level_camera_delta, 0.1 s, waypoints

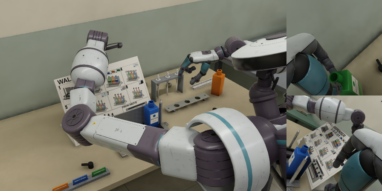R 186 658 1226, -48 88 -1, -88 -48 -2, 25, tips 21 26 153, 22 89 155, 8 54 93. L -221 704 1382, 0 100 -1, 28 -1 -96, 7, tips 21 -39 153, 24 -79 154, 9 -55 79. Base. Camera 1671, -1 52 85, 100 2 0

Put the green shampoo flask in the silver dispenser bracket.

R500500499500500500501t500499500i501500500m500501498 L500477500501501500493t502488497i502512497m500501500 B500500500
